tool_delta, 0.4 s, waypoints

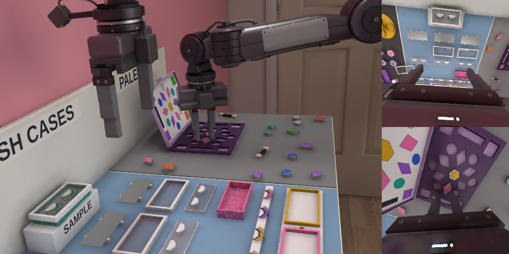R 8 357 907, 0 100 0, 98 0 19, 24. L -99 183 566, 0 100 0, 29 0 96, 110. Base. Camera 391, -2 35 94, 100 7 0

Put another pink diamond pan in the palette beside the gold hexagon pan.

R496497499500500501500 L500500500500500500500 B500500500
